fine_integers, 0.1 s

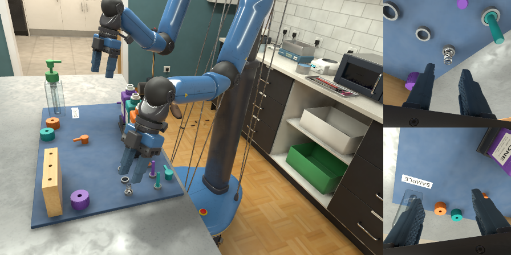R 536 -50 193, 24 8 -97, -34 94 0, 68. L 616 389 75, 40 13 -91, -32 95 0, 36. Base. Camera 830 881 532, -54 -68 -50, -82 57 12
53593,-4953,19313,-4974,28473,627,6825,61635,38882,7517,-4385,26785,955,3627,0,0,0

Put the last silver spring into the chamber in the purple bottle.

53578,-4967,19321,-4974,28471,629,6825,61998,38956,6581,-4382,26783,957,3627,4,-4,-1
